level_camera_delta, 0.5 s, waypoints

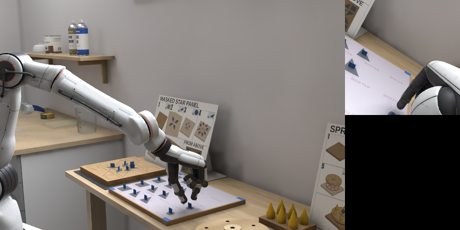R 38 508 1446, 9 99 6, 89 -11 43, 3, tips 22 49 177, 23 84 178, 9 62 106, -14 57 94, -31 55 84. Base. Camera 563, 0 17 99, 100 3 0

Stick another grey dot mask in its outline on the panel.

R502501501499500500501t500500500i500500500m500500500r500500500l500500500 B500500500
